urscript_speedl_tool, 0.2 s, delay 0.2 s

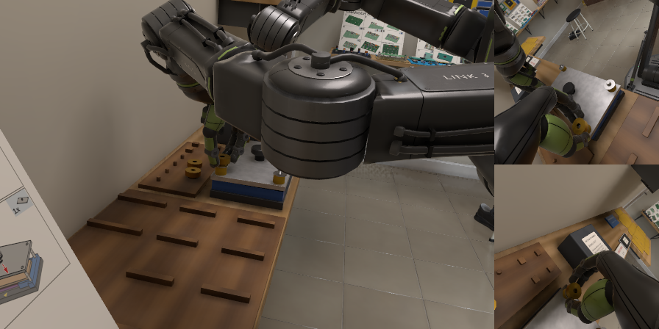R 22 254 877, 0 100 1, -15 -1 99, 24, tips 14 26 124, 24 63 125, 6 65 126, -10 42 56, -22 42 51. L -15 254 698, 0 100 -1, -63 0 -78, 23, tips 18 -26 124, 24 -64 125, 6 -64 125, -10 -43 56, -22 -42 51. Base. Camera 327, 3 35 93, 100 -10 0

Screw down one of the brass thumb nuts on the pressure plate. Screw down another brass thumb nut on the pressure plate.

speedl(in_tool([0.005, 0.001, -0.002, -0.02, 0.01, -1.72]), a=5) # right
rq_move(174) # right
set_thumb([0.000, 0.000, 0.000]) # right
set_index([0.000, 0.005, 0.000]) # right
set_middle([0.000, 0.013, 0.000]) # right
set_ring([0.001, -0.006, 0.016]) # right
set_little([-0.003, -0.003, 0.011]) # right
speedl(in_tool([0.000, 0.002, 0.000, 0.00, 0.01, -1.69]), a=5) # left
rq_move(173) # left
set_thumb([0.000, 0.000, 0.000]) # left
set_index([0.000, -0.005, 0.000]) # left
set_middle([0.000, -0.005, 0.000]) # left
set_ring([0.001, 0.006, 0.017]) # left
set_little([-0.002, 0.007, 0.012]) # left
set_base([0.000, 0.000, 0.00])
